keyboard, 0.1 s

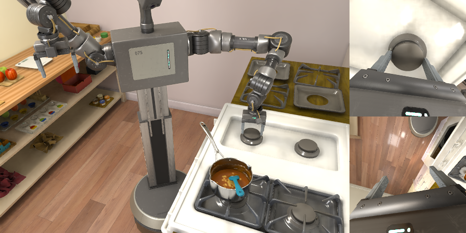R -457 477 957, 0 100 0, 97 0 23, 110. L 343 944 1114, 0 100 0, -98 0 22, 82. Base. Camera 1988, -3 60 80, 100 5 0

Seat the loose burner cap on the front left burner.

L> z13
